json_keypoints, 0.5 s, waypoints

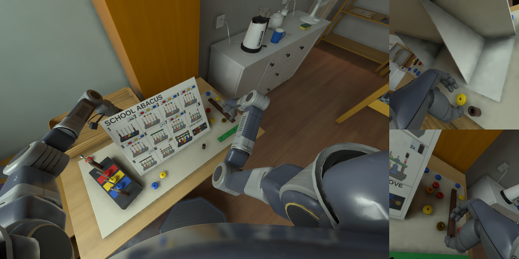R 536 -286 87, 0 1 -100, 99 13 0, 42, tips 15 19 124, 24 75 126, 6 75 126, -10 40 66, -22 39 60. L 559 217 48, 0 0 -100, 21 98 0, 41, tips 15 -19 124, 24 -75 125, 6 -75 126, -10 -40 66, -21 -39 59. Base. Head -11 57. Camera 103 -13 689, 53 -11 -84, -20 -98 0
{"right": {"points": [536.6, -287.2, 207.2, 505.8, -290.4, 87.2, 566.8, -282.6, 87.1], "thumb": [14.6, 18.5, 124.3], "index": [23.8, 75.1, 125.5], "middle": [6.5, 75.1, 125.6], "ring": [-10.2, 40.5, 66.4], "little": [-21.7, 38.7, 59.5]}, "left": {"points": [558.4, 216.6, 168.4, 565.2, 246.4, 48.5, 552.2, 187.0, 48.4], "thumb": [15.0, -19.0, 124.2], "index": [23.7, -74.9, 125.4], "middle": [6.4, -74.7, 125.7], "ring": [-9.9, -40.2, 66.3], "little": [-21.3, -39.2, 59.2]}, "base": [0.0, 0.0, 0.000], "head": [-0.199, 1.001]}

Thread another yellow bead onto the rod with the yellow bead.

{"right": {"points": [579.2, -354.5, 170.9, 548.4, -353.9, 50.9, 610.0, -354.8, 50.9], "thumb": [14.6, 18.2, 124.3], "middle": [6.4, 75.5, 125.6], "ring": [-10.3, 40.5, 65.8], "little": [-21.4, 38.7, 59.6]}, "left": {"points": [558.4, 217.0, 168.7, 565.1, 246.9, 48.7, 552.1, 187.1, 48.7], "thumb": [15.1, -18.8, 124.2], "index": [23.6, -74.5, 125.4], "middle": [6.4, -74.6, 125.8], "ring": [-9.8, -40.4, 65.8], "little": [-21.0, -39.3, 59.2]}, "base": [0.3, 0.3, -0.001], "head": [-0.202, 1.001]}
